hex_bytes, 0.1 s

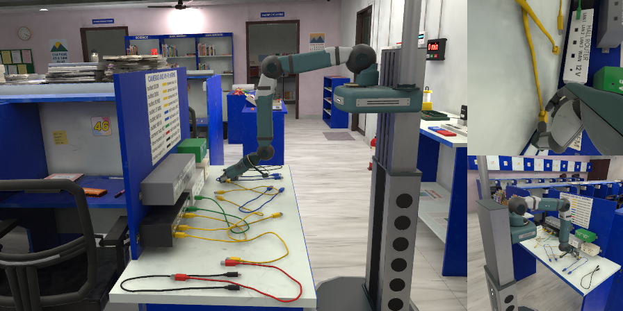R -46 541 1676, -40 67 63, -85 0 -53, 14, tips 17 27 106, 17 67 107, 6 43 73. Base. Camera 546, -1 24 97, 100 3 0

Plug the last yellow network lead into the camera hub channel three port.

800800800800800800DA98008168028007F2800800800800800800800
